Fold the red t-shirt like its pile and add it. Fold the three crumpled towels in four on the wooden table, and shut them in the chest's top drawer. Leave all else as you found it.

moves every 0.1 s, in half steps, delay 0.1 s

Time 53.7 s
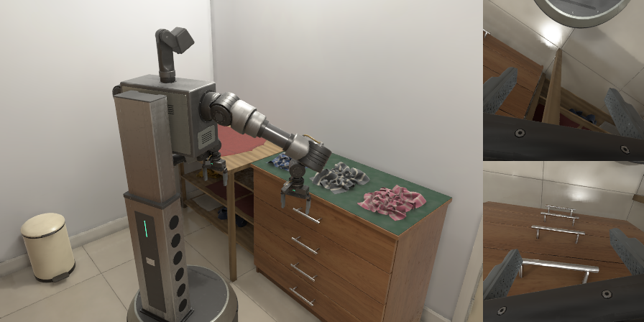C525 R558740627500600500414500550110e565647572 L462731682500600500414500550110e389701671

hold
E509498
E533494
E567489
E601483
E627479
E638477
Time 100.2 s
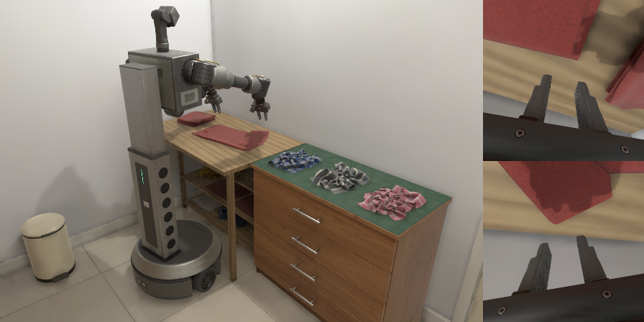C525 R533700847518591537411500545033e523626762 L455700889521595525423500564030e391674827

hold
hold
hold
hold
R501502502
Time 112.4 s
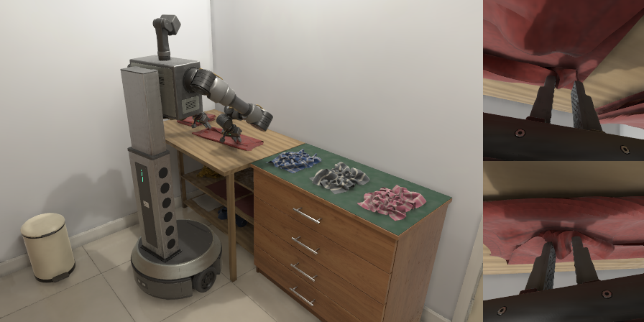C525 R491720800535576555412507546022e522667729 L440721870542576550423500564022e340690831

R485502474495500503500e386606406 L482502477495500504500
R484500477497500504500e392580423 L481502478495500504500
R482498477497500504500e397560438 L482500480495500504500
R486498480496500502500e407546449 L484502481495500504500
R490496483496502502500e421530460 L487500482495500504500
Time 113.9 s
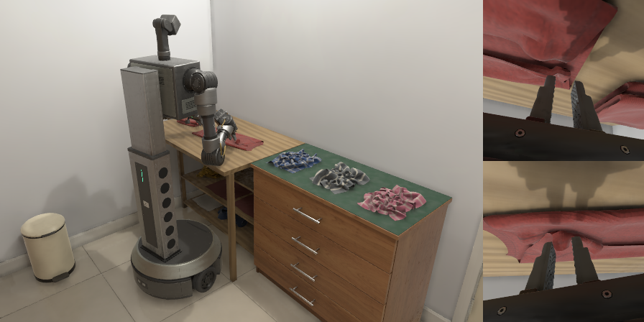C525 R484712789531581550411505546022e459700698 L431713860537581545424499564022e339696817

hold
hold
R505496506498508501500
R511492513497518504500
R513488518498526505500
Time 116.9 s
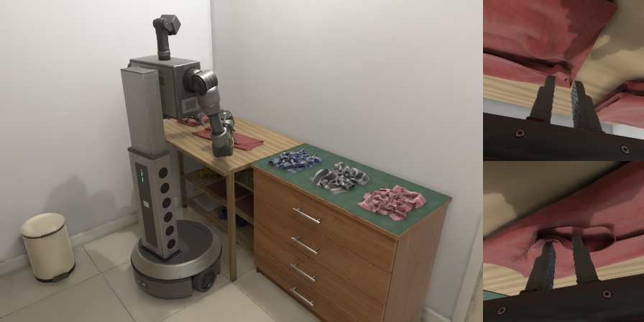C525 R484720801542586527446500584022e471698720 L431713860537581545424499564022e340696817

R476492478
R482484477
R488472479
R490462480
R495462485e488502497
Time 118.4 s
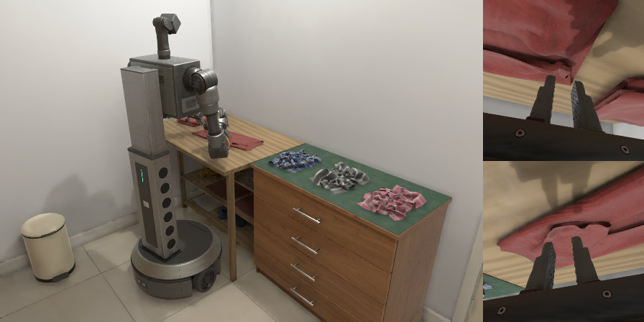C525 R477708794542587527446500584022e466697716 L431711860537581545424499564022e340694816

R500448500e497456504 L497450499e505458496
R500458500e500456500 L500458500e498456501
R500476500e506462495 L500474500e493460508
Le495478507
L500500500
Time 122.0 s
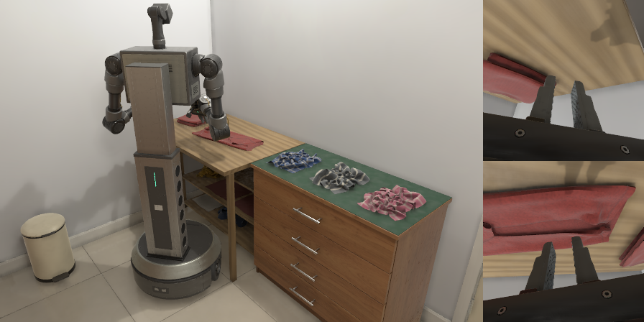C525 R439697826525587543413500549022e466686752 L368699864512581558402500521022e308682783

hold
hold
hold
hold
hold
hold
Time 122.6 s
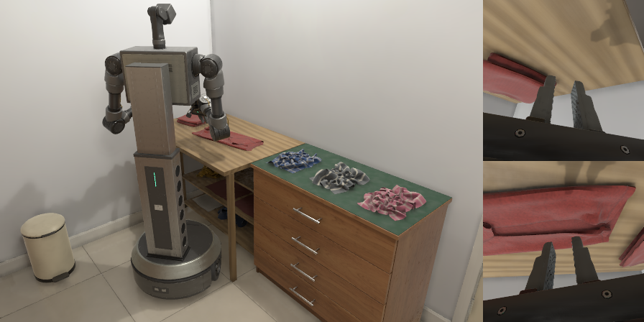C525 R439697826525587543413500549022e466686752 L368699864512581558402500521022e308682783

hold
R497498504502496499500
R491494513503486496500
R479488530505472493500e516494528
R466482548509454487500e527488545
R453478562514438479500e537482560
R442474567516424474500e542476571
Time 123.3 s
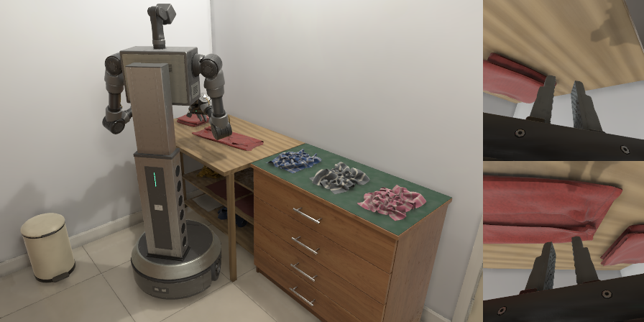C525 R435695832520583551405504532022e469684757 L368699863512581558402500521022e308682783

R435474566516410465500e551466579
R434478560518400455500e557456586
R437486552516394447500e561444590
R449498541515392441500e565434590
R467510532512392436500e566424588
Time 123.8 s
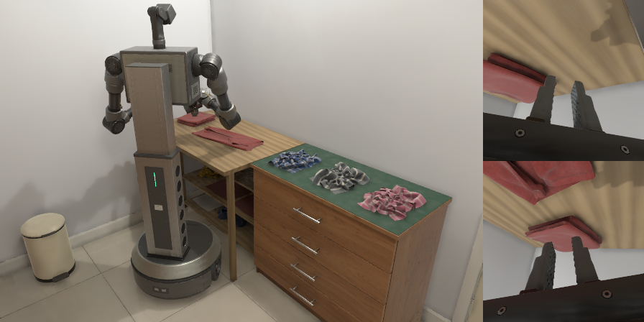C525 R419689848497571570417537459022e482675779 L368699863512581558402500521022e308682783

R488524521508394431500
R512534514503400431500e563410571
R538538508500408433500e564404564
R560536508497418437500e559404555
R572534506494428443500e549412545
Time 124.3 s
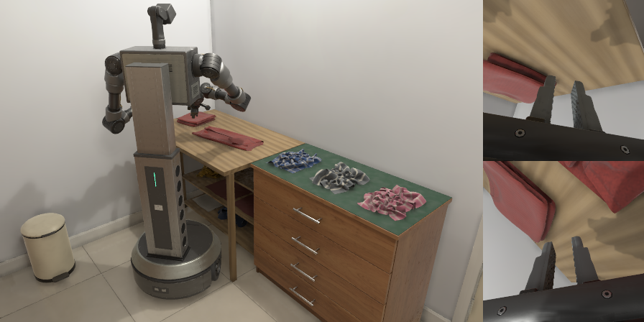C525 R418695853479575563509565425022e498653799 L368699864512581558402500521022e307682783

R578528503491440451500e542420535
R575520503490452458500e533432526
R565512501492464466500e525446519
R549506500493476477500e515462512
R529502499495486487500e511476508
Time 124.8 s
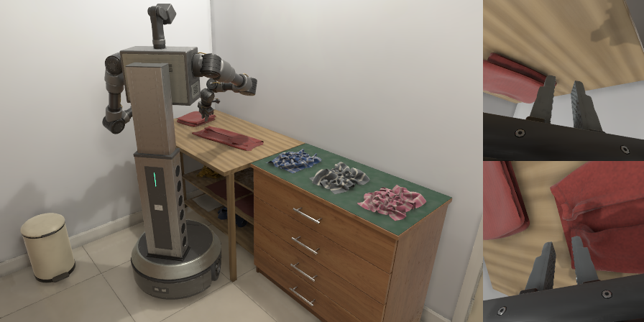C525 R437702854485587548568544441022e508634807 L368699864512581558402500521022e308682783

hold
hold
hold
R490506507490500498503
R481514516481500494506
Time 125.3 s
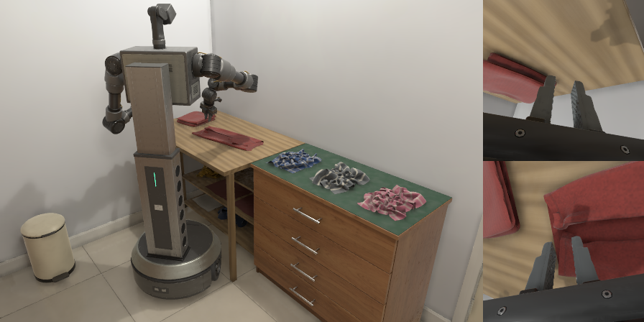C525 R441702854487588545574539445022e510631808 L368699864512581558402500521022e308682783

R474520524472500489500
R471528523465500488500e413472559
R474532520462502488500e405458561
R479534515462502486504e400456555
R485536510467502488500e405474539
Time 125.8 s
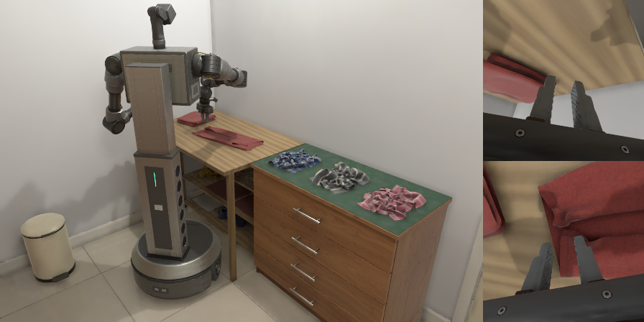C525 R435708859495597522576518438028e492626820 L368699864512581558402500521022e308682783

R487538506473500491500e416490524
R491542504486500494500e439500513
R494546505e461512502
R497542504
R498530501
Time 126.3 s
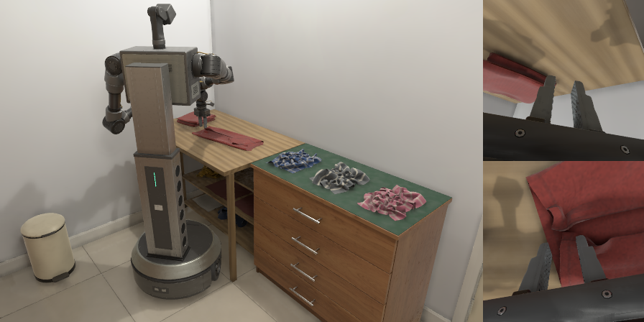C525 R431719861502600502576500435032e473623826 L368699864512581558402500521022e308682783

R500516500
hold
hold
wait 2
R500504500
R500506500
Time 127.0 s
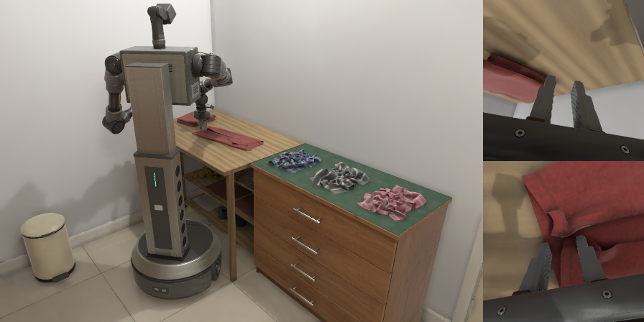C525 R431723862502600503576500436032e471626825 L368699864512581558402500521022e308682783

R500506500
R500504500
R500506500
R500506500
R500506500
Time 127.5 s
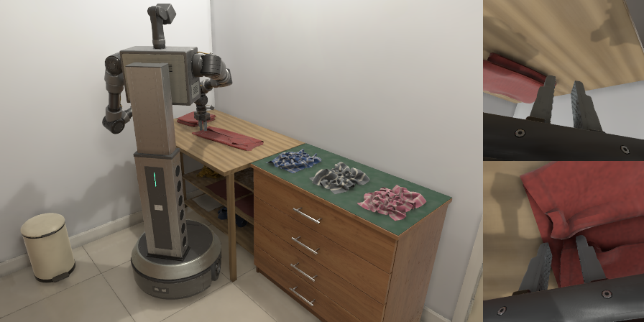C525 R431724862502600503576500436032e471627825 L368699864512581558402500521022e308682783

R500504500
R500504500
R500506500
hold
R500504500
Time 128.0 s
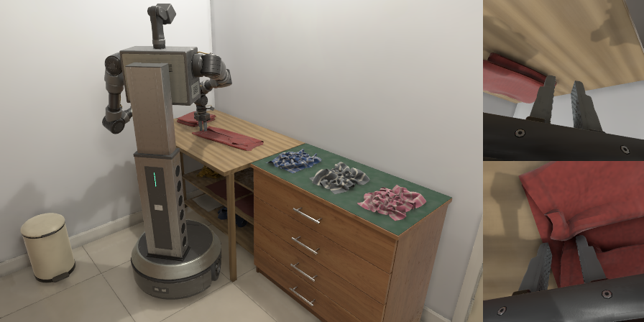C525 R431725862502600503576500435032e470627825 L368699863512581558402500521022e308682783

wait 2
R502504499500500500494
R503504496
R504504496501500502490
R504506496
R505506497500500500494
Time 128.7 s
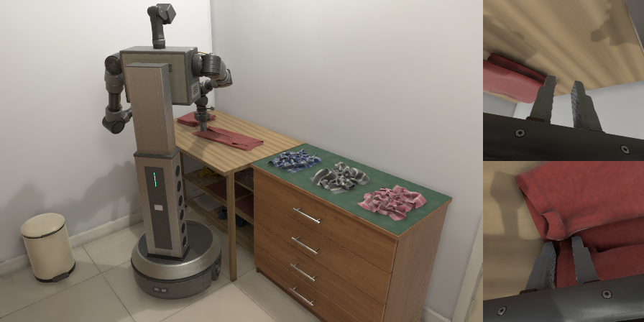C525 R432725861502600503576500436022e471627825 L368699863512581558402500521022e308682783

R506504495
R504504496500500500494
R505506497
R505506497500500500497
R506506495
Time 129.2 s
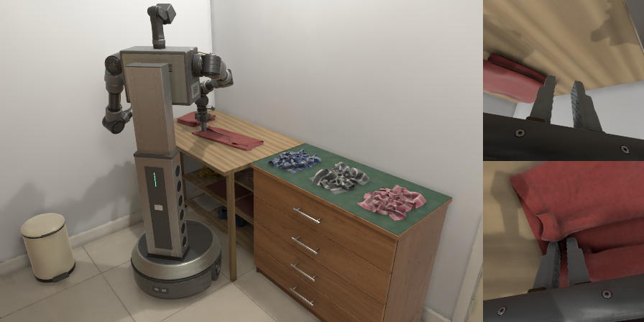C525 R433725860502600503577500436007e472627824 L368699863512581558402500521022e308682783

R506506495
R507504496500500500495
R507506496
R504506498
hold
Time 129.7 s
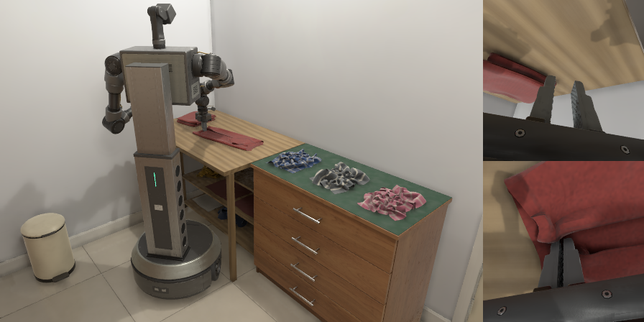C525 R434725859502600503577500436003e474627824 L368699863512581558402500521022e308682783

hold
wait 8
R506488495501500502500
R513474491504500503500
R521458487504500504500
R522448482504500504500
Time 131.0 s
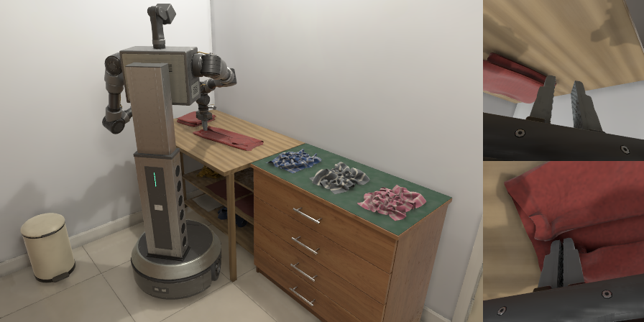C525 R435722858501600504577502436003e478626824 L368699864512581558402500521022e308682783

R523440479507500505500
R525442478507500505500
R529444477504500504500
R530446476504500504500e557458489
R531450473504500504500e557448489
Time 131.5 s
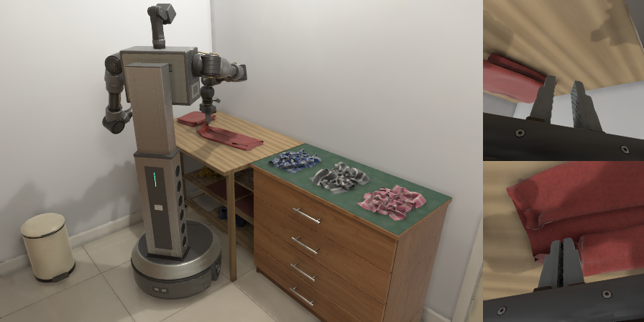C525 R442707853497599510576509436003e494619821 L368699864512581558402500521022e308682783

R533452472507502505500e558458482
R534454470507502505500e559470475
R537456468507500505500e561474469
R539458467505500506500
R537462468505500506500
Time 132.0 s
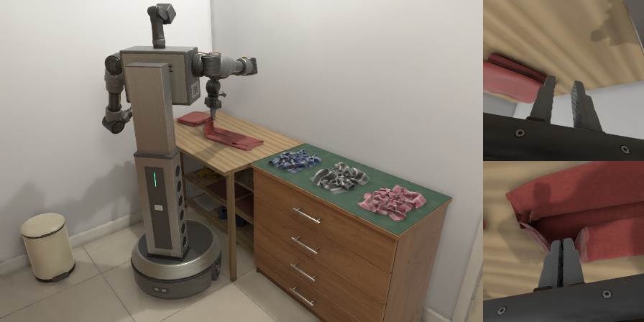C525 R451695845492598517575517436003e509609816 L368699864512581558402500521022e308682783

R532470475504500504500
R524480481504500503500
R511490490
hold
hold
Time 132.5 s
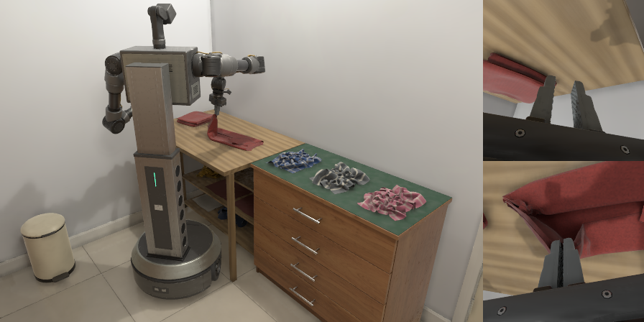C525 R457689840489597520575521437003e520605809 L368699863512581558402500521022e308682783

hold
hold
hold
hold
hold
R490504507
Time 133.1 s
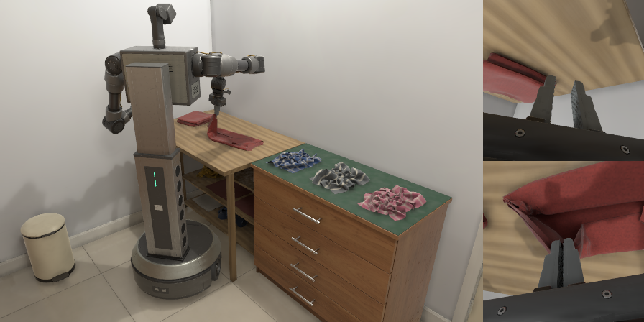C525 R457689840489597520575521437003e520605809 L368699863512581558402500521022e308682783

R479510513497500499500
R467516519496500496500
R462522522496498496500
R459526525496498496500
R461528524494500496500
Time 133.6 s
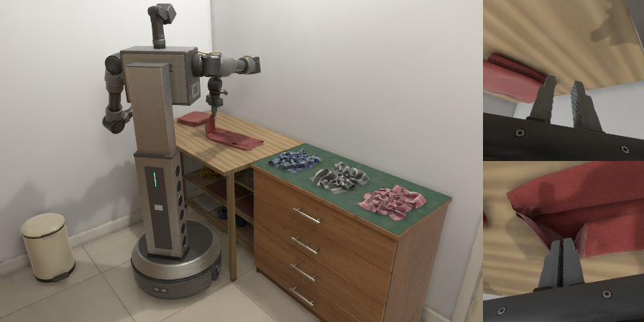C525 R451692844491598517575518437003e512607814 L368699864512581558402500521022e308682783

R464526522493500495500
R466528522495500494500
R466530522496498496500
R466534522496500496500
R467536523496500497500
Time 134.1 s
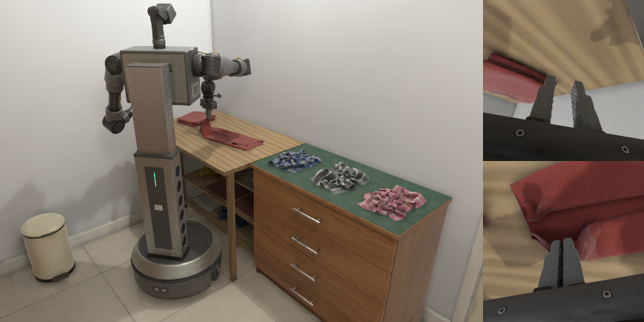C525 R442700850495599512576511436003e498611822 L368699864512581558402500521022e307682783

R469538522496500497500
R472540521496500497500
R474540520496500496500
R477542521496500496500
R479542522496500496500
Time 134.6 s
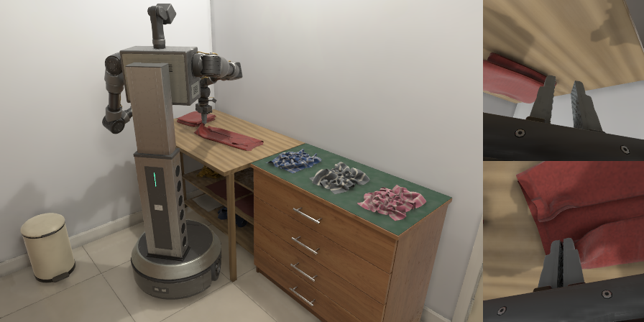C525 R434710855498600507577506436003e485617825 L368699864512581558402500521022e308682783

R487544522496500497500
R493544521496500497500
R503536514496500497500
R509524509
R508512503499500498500
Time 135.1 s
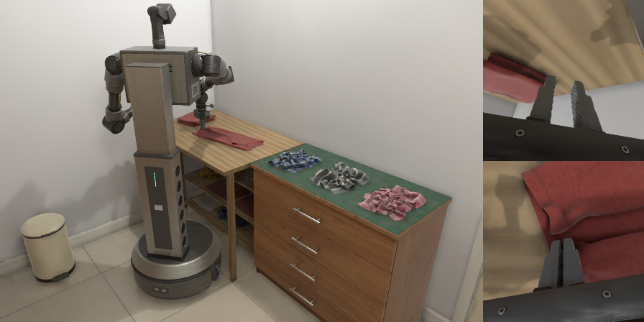C525 R431721861501600503577501436003e473623826 L368699864512581558402500521022e308682783

R503504501
hold
hold
R502496499500500500520
R504492496500500500536
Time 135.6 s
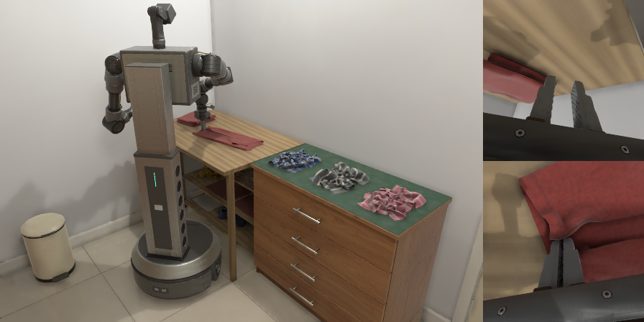C525 R432722861502600503577500436003e472624826 L368699864512581558402500521022e308682783

R508488494
R510488493500500500533
R511494495
R512504496
R508512498
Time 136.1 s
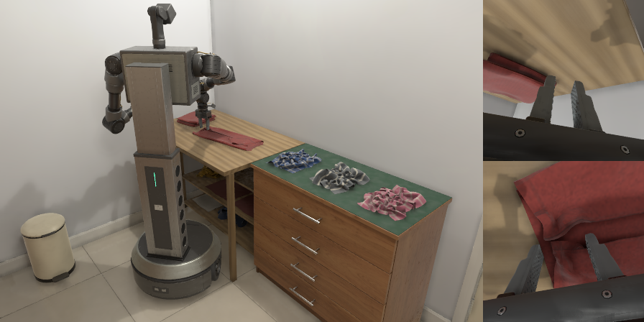C525 R434720860502600503577500436054e475623826 L368699863512581558402500521022e308682783

R504516498
R499514498
R500510500
R501506502
hold
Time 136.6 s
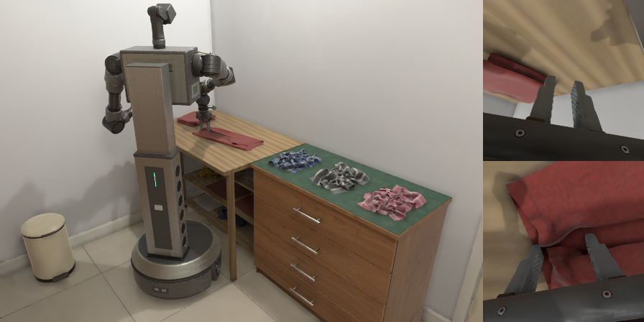C525 R435723860502600503577500436054e475625825 L368699864512581558402500521022e308682783

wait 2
R499500498
R499504498
R500506500
R500506500
R500506500
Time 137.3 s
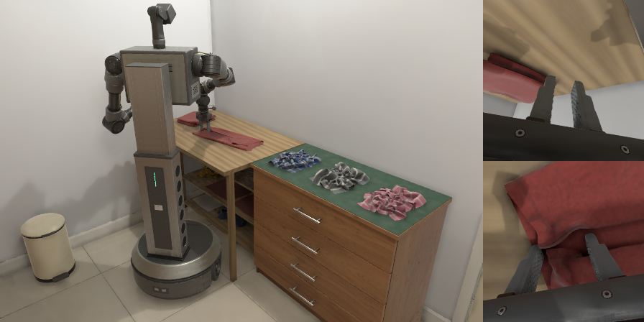C525 R435724860502600503577500436054e475625825 L368699864512581558402500521022e308682783

R500508500
R500508500
R500506500
R500508500
hold
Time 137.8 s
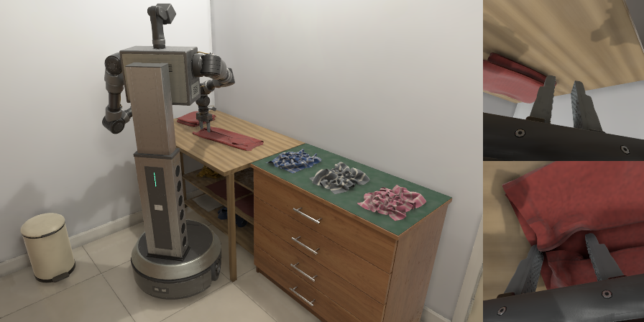C525 R435725860502600503577500436054e474626825 L368699863512581558402500521022e308682783

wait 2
R502506499500500500495
R503506496
R504506496499500498490
R504506496
R506506495500500500493
R508506494
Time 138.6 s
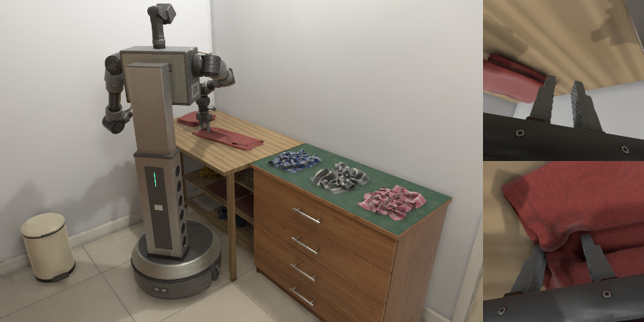C525 R435725859502600503577500436045e475626825 L368699863512581558402500521022e308682783

R508508494500500500495
R506506495
R506506495499500498494
R506508495
R506508495499500498494
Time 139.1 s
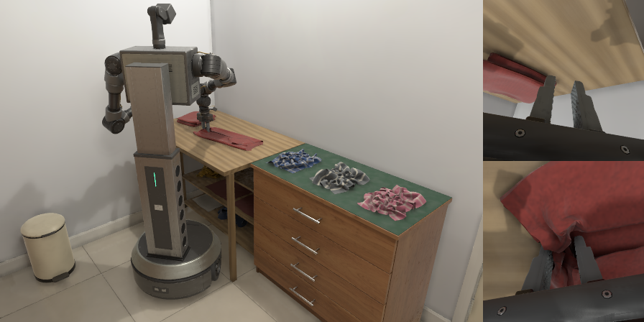C525 R436725858502600503577501436027e477626824 L368699863512581558402500521022e308682783

R508506494
R508506494498500501495
R508508494
R508508494500500500494
R508506494
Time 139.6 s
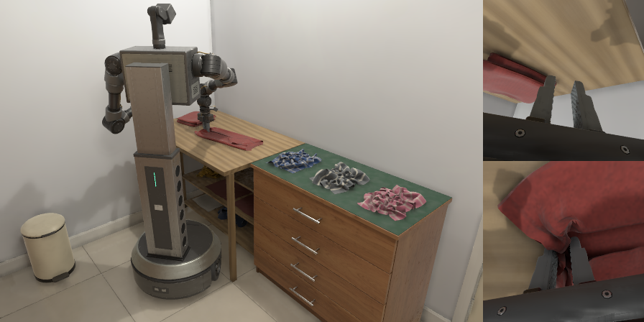C525 R437725858502600503577501436017e478626824 L368699863512581558402500521022e308682783

R508506494499502498496
R506508495
R506508495
R507508492
hold
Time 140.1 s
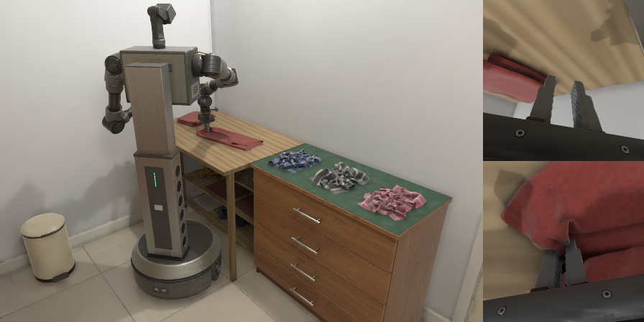C525 R438725857502600503576501435007e480626823 L368699863512581558402500521022e308682783

R506506495
hold
R504508498
hold
hold
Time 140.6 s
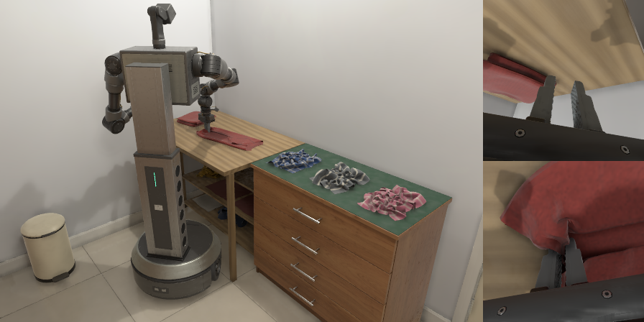C525 R439725856502600503576500435007e481626823 L368699863512581558402500521022e308682783

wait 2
R504492496500498500500
R509480491503498501500
R514466488504500503500
R517456485504500504500
R520450486506500504500
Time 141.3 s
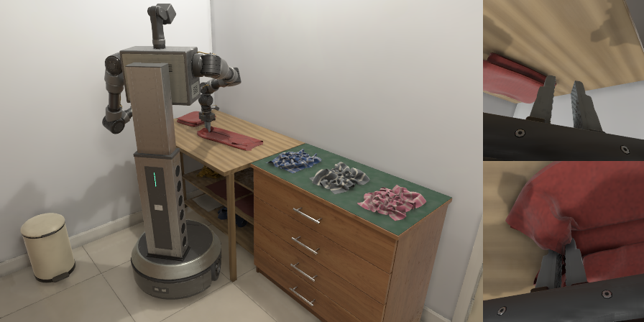C525 R440722855501600504577502436007e485624823 L368699864512581558402500521022e308682783

R519452484506500504500
R521454483504500504500
R522458482505500506500
R519466484
R515476486504500503500
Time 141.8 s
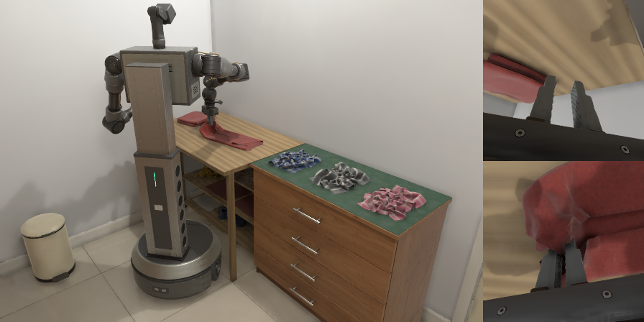C525 R446710850497599510577509436007e498618820 L368699864512581558402500521022e308682783

hold
hold
R498500501
R500500500
hold
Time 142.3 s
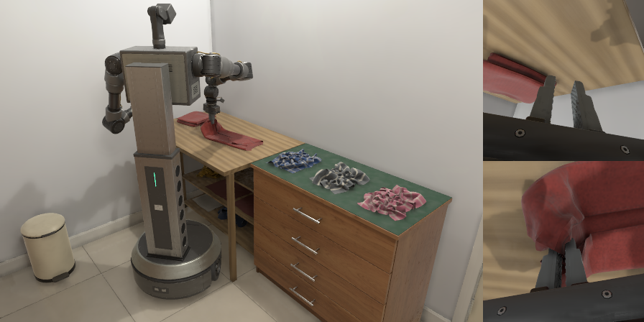C525 R448707849496599511577510436007e502616818 L368699864512581558402500521022e308682783

hold
hold
hold
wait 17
R508486494501500502500
R518472487504500504500
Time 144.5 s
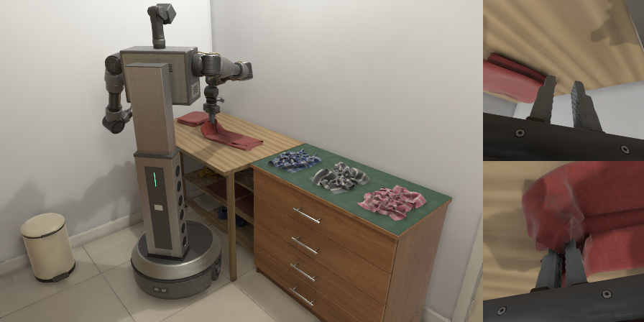C525 R448707849496599511577510436007e502616818 L368699864512581558402500521022e308682783

R527458478508500507500
R533454472508500507500
R537454470508502507500
R537460468508502507500
R539466467508500507500
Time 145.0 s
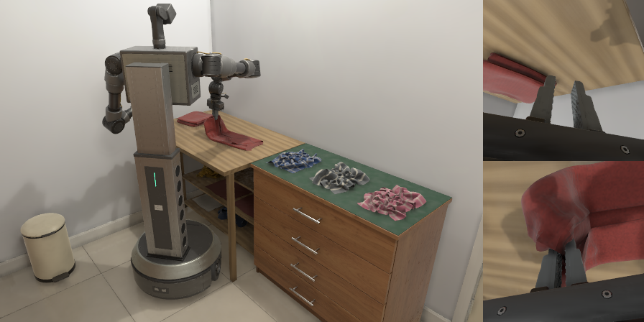C525 R454697843491598517575518437007e515611812 L368699863512581558402500521022e308682783

R543472465508500507500e562484446
R546476461508502507500e564482441
R548480458508502507500
R548484458508500507500
R548488458508500507500
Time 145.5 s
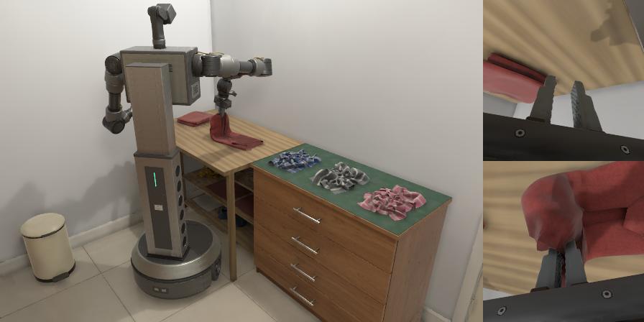C525 R466690834485596525573528438007e531607797 L368699864512581558402500521022e308682783

R549494460508500507500
R549500460508500507500
R547508461507500505500
R547514461510502506500
R546520459508502507500
